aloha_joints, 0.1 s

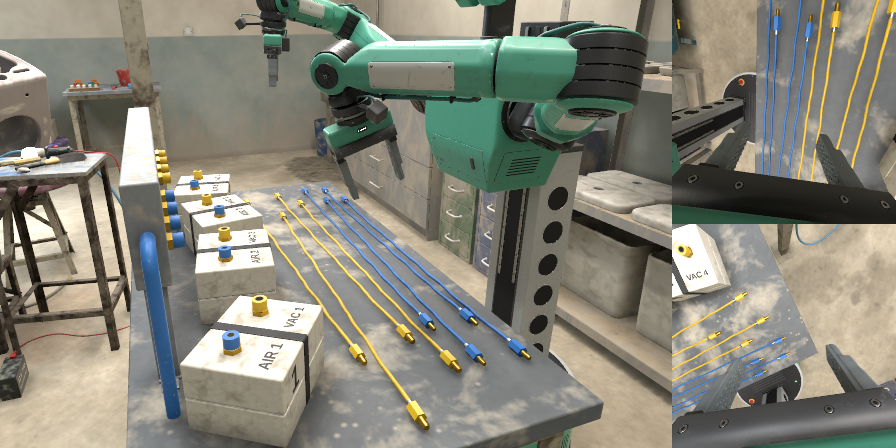R joints 146 57 -125 103 -64 98 -125, 515 -371 1133, 4 -6 -100, -28 -96 4, 95. L joints 119 52 -110 104 -58 102 -46, 495 290 1013, -33 1 -94, 94 -10 -33, 78. Torso joints 533. Base. Camera 853 1073 1270, -32 -88 -36, -94 34 -1
[2.069, 0.910, -1.917, 1.815, -1.014, 1.781, -0.796, 0.71, 2.551, 0.992, -2.179, 1.796, -1.114, 1.717, -2.183, 0.87, 0.533, 0.000, 0.000, 0.000]

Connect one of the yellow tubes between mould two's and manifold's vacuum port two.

[2.073, 0.925, -1.946, 1.821, -1.126, 1.798, -0.807, 0.66, 2.516, 0.975, -2.192, 1.852, -1.164, 1.653, -1.972, 0.85, 0.534, 0.000, 0.000, 0.000]
